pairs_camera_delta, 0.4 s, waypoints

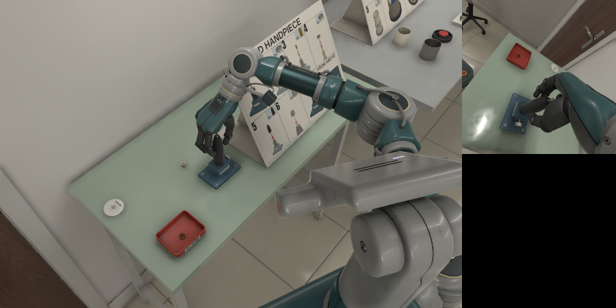R -32 -22 995, 3 64 77, -79 49 -38, 32, tips 15 24 124, 24 70 125, 6 71 126, -10 41 66, -21 39 60. Base. Camera 864, -3 -64 -77

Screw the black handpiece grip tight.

position x=+0 y=+0 z=+0 rotation rx=+0.0 ry=+0.1 rz=+0.0 grip=-11 thumb thumb_x=+0 thumb_y=+4 thumb_z=+1 index index_x=+0 index_y=-7 index_z=+0 middle middle_x=+0 middle_y=-8 middle_z=+0 ring ring_x=+0 ring_y=+0 ring_z=+0 little little_x=+0 little_y=+0 little_z=+0 | base forward=+0 left=+0 turn_left=+0.0
